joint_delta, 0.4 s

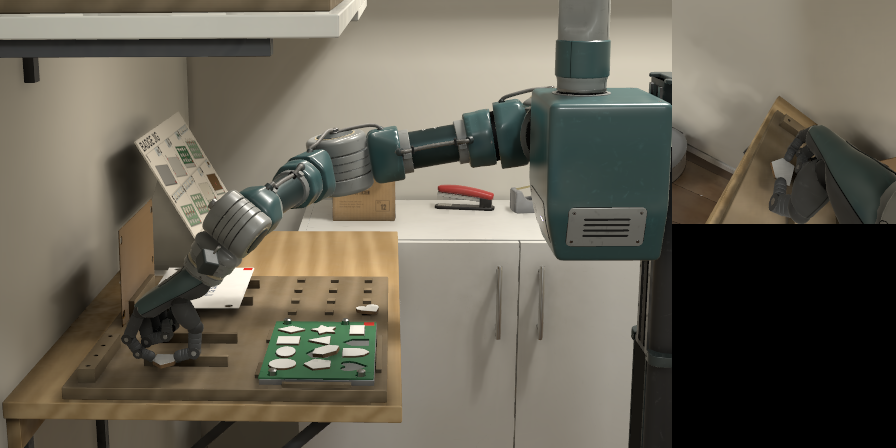R joints 81 4 -92 74 45 -76 80, 632 129 38, 0 0 -100, 100 -7 0, 14, tips 17 26 107, 17 66 108, 7 44 64, -10 41 57, -22 41 52. Torso joints 712. Base. Camera 332 1579 571, 4 -97 -23, -100 -4 -1

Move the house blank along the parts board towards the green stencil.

R500474505551495342686486t500505497i501493497m500500499r500501499l500500499 B500500500
